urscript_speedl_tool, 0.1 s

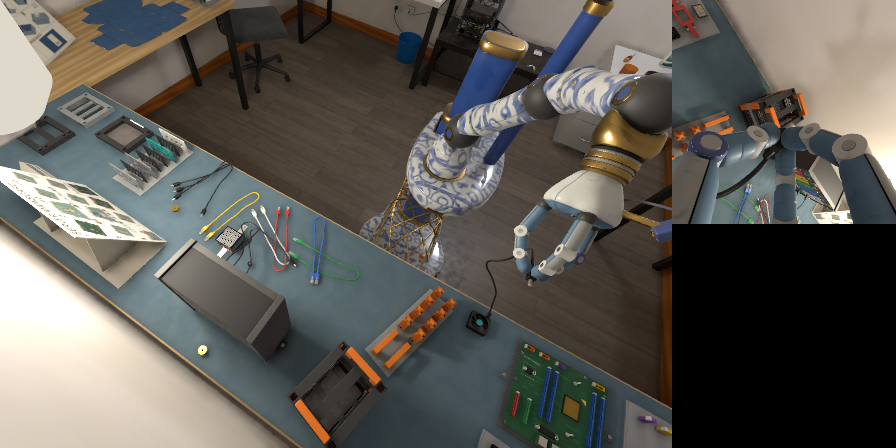R 324 401 180, -38 68 -63, -92 -37 15, 6, tips 0 -13 145, 6 3 143, -11 8 146. Base. Camera 953, 6 85 52, 100 -7 0

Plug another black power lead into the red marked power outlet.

speedl(in_tool([-0.001, 0.003, 0.000, 0.00, 0.00, 0.00]), a=5)
rq_move(255)
set_thumb([0.000, 0.000, 0.000])
set_index([0.000, 0.000, 0.000])
set_middle([-0.010, -0.010, -0.006])
set_base([0.039, -0.236, -0.02])
